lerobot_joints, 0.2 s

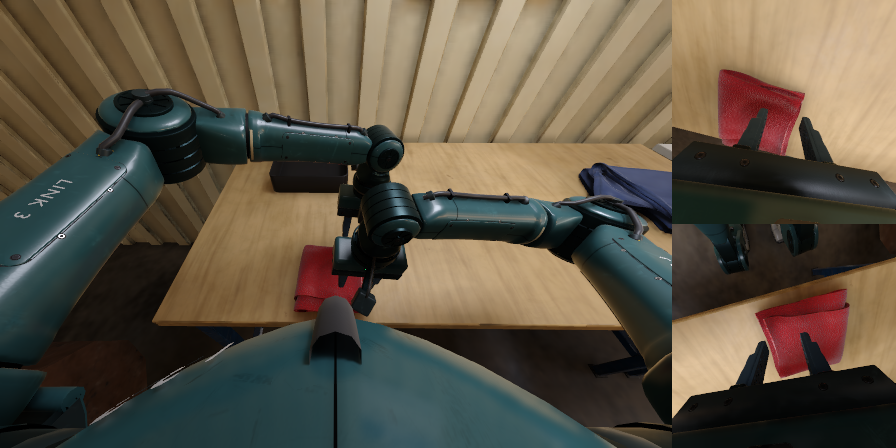R joints 69 29 -80 129 69 -95 98, 316 -40 889, 10 12 -99, 2 99 12, 45. L joints 95 -1 -104 77 101 -85 -106, 430 -50 889, -8 12 -99, -3 -99 -11, 45. Torso joints 361. Base. Head 0 48. Camera 108 0 1287, 67 0 -74, 0 -100 0
{"right_j1.pos": 69.5, "right_j2.pos": 28.6, "right_j3.pos": -79.8, "right_j4.pos": 129.1, "right_j5.pos": 69.4, "right_j6.pos": -95.0, "right_j7.pos": 98.0, "right_grip.pos": 41, "left_j1.pos": 95.0, "left_j2.pos": -0.6, "left_j3.pos": -104.2, "left_j4.pos": 77.5, "left_j5.pos": 101.1, "left_j6.pos": -84.8, "left_j7.pos": -105.7, "left_grip.pos": 41, "t1.pos": 361.4, "forward.pos": 0.0, "left.pos": 0.0, "turn_left.pos": 0.0, "pan.pos": -0.1, "tilt.pos": 48.1}

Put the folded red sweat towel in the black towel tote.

{"right_j1.pos": 71.9, "right_j2.pos": 22.7, "right_j3.pos": -79.2, "right_j4.pos": 126.0, "right_j5.pos": 71.9, "right_j6.pos": -98.7, "right_j7.pos": 101.0, "right_grip.pos": 41, "left_j1.pos": 96.3, "left_j2.pos": 4.7, "left_j3.pos": -102.7, "left_j4.pos": 82.8, "left_j5.pos": 101.3, "left_j6.pos": -84.5, "left_j7.pos": -105.7, "left_grip.pos": 41, "t1.pos": 361.5, "forward.pos": 0.0, "left.pos": -0.1, "turn_left.pos": 0.0, "pan.pos": -0.1, "tilt.pos": 48.0}
